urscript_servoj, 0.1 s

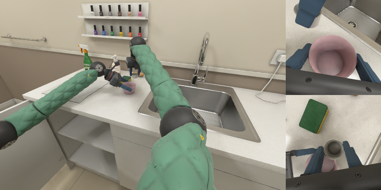R joints 75 4 -53 54 -127 83 2, 1072 85 1017, 33 24 -91, 60 -80 0, 43. L joints 51 24 -34 81 -108 65 -32, 1001 95 957, 41 -71 -57, -86 -51 0, 92. Torso joints 658. Camera 347 -229 1328, 81 28 -52, 34 -94 2
servoj([1.3039, 0.0679, -0.9211, 0.9444, -2.2097, 1.4566, 0.0407]) # right
rq_move(156) # right
servoj([0.8841, 0.4157, -0.5911, 1.4108, -1.8829, 1.1375, -0.5506]) # left
rq_move(41) # left
set_torso([0.658])

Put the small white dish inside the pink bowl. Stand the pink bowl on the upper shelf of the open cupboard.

servoj([1.2989, 0.0805, -0.9147, 0.9586, -2.1356, 1.4689, -0.1303]) # right
rq_move(172) # right
rq_move(56) # left
